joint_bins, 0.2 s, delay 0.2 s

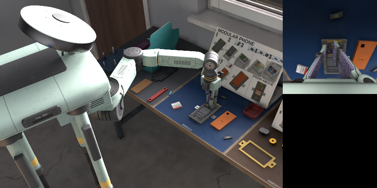R joints -54 85 92 94 95 88 -55, 761 58 37, 0 0 -100, 25 -97 0, 16. Torso joints 620. Base. Camera -11 -1054 1315, 26 70 -66, 89 -45 -13

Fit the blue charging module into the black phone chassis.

120 132 125 142 132 125 119 34 128 128 128 128
